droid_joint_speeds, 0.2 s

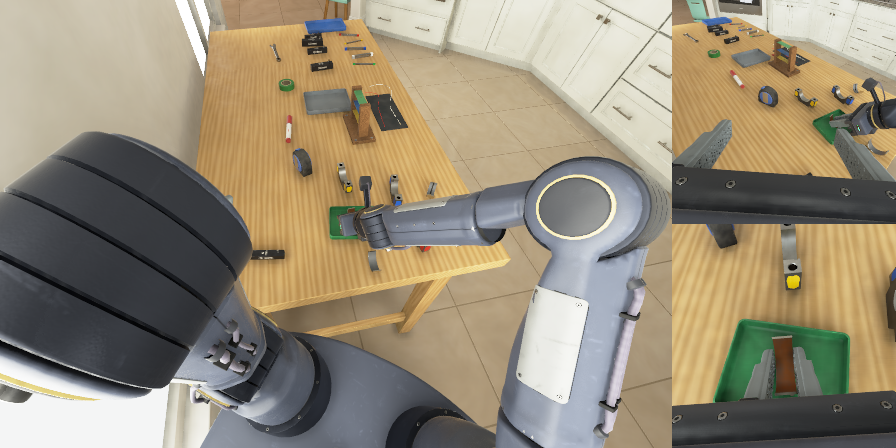R joints -31 56 14 103 66 -24 100, 473 173 25, 52 43 -74, 63 -77 0, 20. L joints 88 -30 -3 131 63 83 57, 254 385 267, 90 -12 -42, -14 -99 -2, 110. Torso joints 490. Camera 38 31 644, 53 23 -82, 41 -91 0

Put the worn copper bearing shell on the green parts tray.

[-0.01, 0.04, -0.02, -0.03, 0.04, 0.01, -0.04, 0.83, 0.00, 0.00, 0.00, 0.00, 0.00, 0.00, 0.00, 0.00, 0.000]
